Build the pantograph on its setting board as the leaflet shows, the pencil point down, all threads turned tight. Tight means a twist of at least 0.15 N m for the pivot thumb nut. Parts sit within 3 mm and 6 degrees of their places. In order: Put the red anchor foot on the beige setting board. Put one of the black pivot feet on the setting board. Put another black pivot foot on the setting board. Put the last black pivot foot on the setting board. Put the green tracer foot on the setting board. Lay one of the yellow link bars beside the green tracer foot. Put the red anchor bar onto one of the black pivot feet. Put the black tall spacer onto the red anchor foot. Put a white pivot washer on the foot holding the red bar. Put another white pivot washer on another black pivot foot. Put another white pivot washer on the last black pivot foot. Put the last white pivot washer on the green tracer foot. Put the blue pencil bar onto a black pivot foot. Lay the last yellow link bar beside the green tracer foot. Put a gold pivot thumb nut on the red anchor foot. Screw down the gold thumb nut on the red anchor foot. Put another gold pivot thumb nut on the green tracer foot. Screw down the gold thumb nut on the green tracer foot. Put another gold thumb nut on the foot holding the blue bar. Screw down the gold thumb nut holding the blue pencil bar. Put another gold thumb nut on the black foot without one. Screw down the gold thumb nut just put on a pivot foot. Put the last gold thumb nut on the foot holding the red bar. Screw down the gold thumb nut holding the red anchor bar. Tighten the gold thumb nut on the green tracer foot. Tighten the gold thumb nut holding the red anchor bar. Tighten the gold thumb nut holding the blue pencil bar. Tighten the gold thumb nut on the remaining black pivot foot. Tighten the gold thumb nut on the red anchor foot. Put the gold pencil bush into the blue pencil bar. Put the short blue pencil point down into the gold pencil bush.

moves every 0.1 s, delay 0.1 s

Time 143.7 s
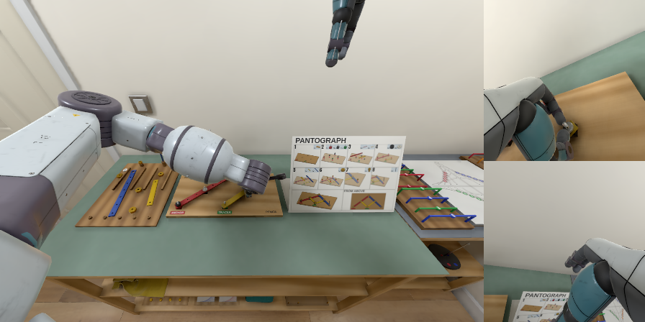C539 R552509359500600500545500589119t521486652i530630654m506630655e626497272 L502634367499600508535508407002t524459633i527428636m509445584e405543346

hold
Lt501498499i501502499m500500501
L500500500500499500500t500499500i500501500m500500501
Lt500501500i500499500m500500499
L500500500500500500500m500500499
Lt500502500i500498500
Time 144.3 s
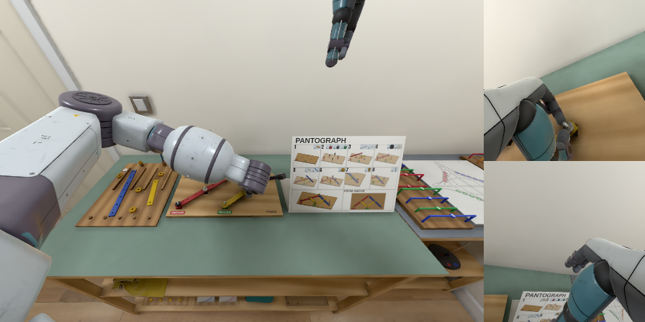C539 R552509359500600500545500589119t521486652i530630654m506630655e626497272 L502634366499600508536508407003t524459633i527427636m509445584e405544346

L500498500t500503500i499495500m500500503
L500487500t500506500i499493500m500500506e499490500
L497473500i499494499m500500507e494483498
L486459502500498500500t500502500m500500505e481477493
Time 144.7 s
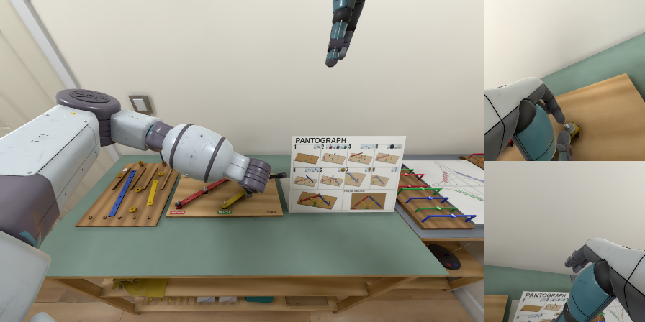C539 R552509359500600500545500589119t521486652i530630654m506630655e626497272 L502629366499600508536508407011t524464633i526421636m509446589e404540346

L471454504500495500500m500500503e468476487
L453460508499491500500e454481479
L441473509499489500500m500500501e449489474
L432486511499488500500e444496468
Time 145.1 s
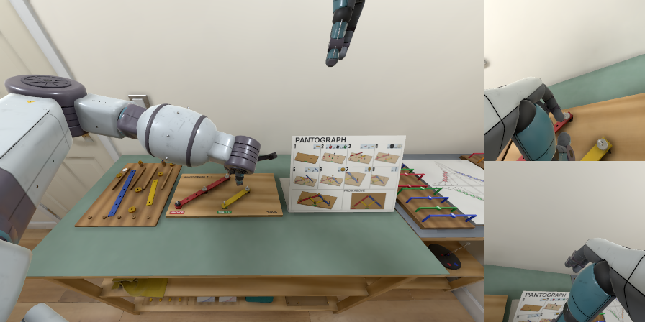C539 R552509359500600500545500589119t521486652i530630654m506630655e626497272 L486613369499600508545508411011t524464633i526420635m509446592e388533339

L429497510498487501500e445504466
L428498513499487500500e445504461
L429501511499486500500e450504461
L428501511499487500500e452506458
